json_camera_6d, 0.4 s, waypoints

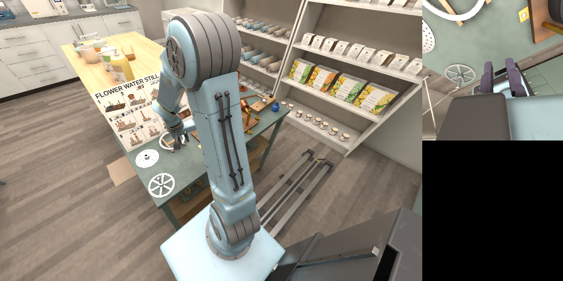R -130 5 697, 12 63 77, 91 -38 17, 21. Base. Camera 643, 0 -66 -75
{"arm": {"position": [-0.130, 0.005, 0.697], "rotation": [-0.398, -0.677, 0.619, 0.909, -0.379, 0.170], "gripper": 0.021}, "base": [0.000, 0.000, 0.000]}

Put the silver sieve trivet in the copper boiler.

{"arm": {"position": [-0.218, 0.122, 0.626], "rotation": [-0.621, -0.587, 0.519, 0.784, -0.472, 0.404], "gripper": 0.021}, "base": [0.000, 0.000, 0.000]}
